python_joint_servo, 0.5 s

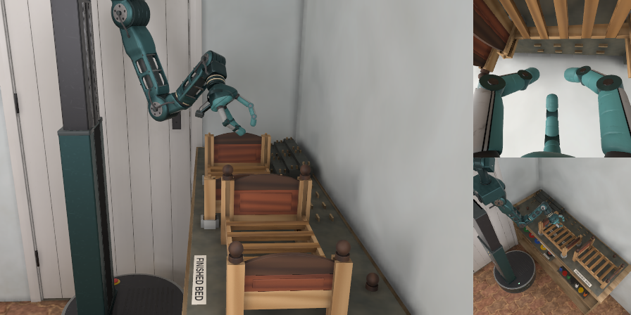R joints 34 16 121 -35 -102 -88, 450 -305 258, 58 -28 -77, 59 79 16, 40, tips 0 -29 153, 24 14 152, -25 14 152. Torso joints 811. Base. Camera 282 -1634 580, 10 95 -30, 99 -10 2
arm.servo_j([0.586, 0.288, 2.106, -0.614, -1.773, -1.530])
arm.gripper.move(0.040)
arm.move_thumb(0.000, -0.029, 0.153)
arm.move_index(0.024, 0.014, 0.152)
arm.move_middle(-0.025, 0.014, 0.152)
torso.move(0.811)
base.move(0.000, 0.000, 0.000)

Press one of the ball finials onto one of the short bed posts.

arm.servo_j([0.262, 0.124, 2.336, -0.671, -1.796, -1.607])
arm.move_thumb(0.000, -0.028, 0.153)
arm.move_middle(-0.024, 0.014, 0.152)
